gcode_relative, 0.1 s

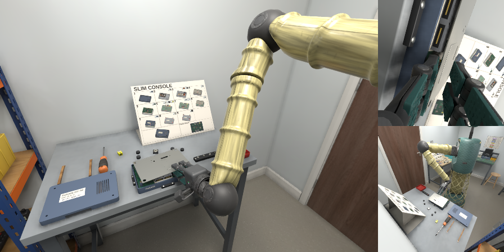R 670 -260 48, 89 -33 -31, 29 -10 95, 18. Base. Camera 329 110 472, 57 -70 -44, -77 -63 1

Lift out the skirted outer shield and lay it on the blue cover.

G91 G1 X1.6 Y-0.2 Z-0.6
